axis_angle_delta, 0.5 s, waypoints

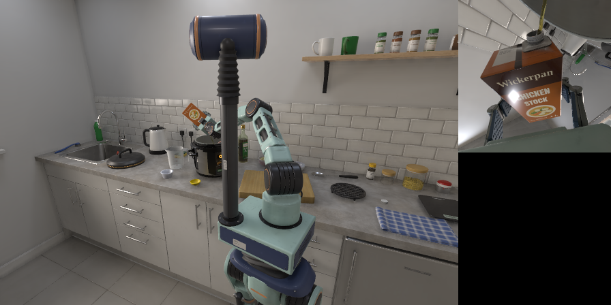R 473 772 370, 49 87 9, -57 40 -72, 91. Base. Camera -636 -264 653, 77 55 -33, 58 -81 -2

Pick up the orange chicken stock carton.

position: 1.0 -2.1 1.4; rotation: 0.88 0.47 -0.02 10.4; gripper: 7.7
base: 0.0 0.0 0.0
